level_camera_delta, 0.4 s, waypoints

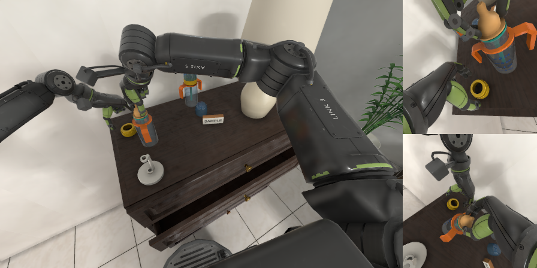R -198 298 383, 0 100 0, -66 0 75, 29, tips 15 25 124, 24 69 126, 6 68 125, -10 41 62, -21 40 56. L -303 398 436, 0 100 0, -68 0 -73, 72, tips 15 -3 124, 24 -90 125, 6 -90 125, -10 -40 66, -21 -39 60. Base. Camera 456, 0 73 68, 100 0 0

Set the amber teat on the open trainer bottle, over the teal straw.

R500500500500501500507t500495500i500505500m500504500r500500500l500500500 L503526500501501501501t500500500i500500500m500501500l500500500 B500500500
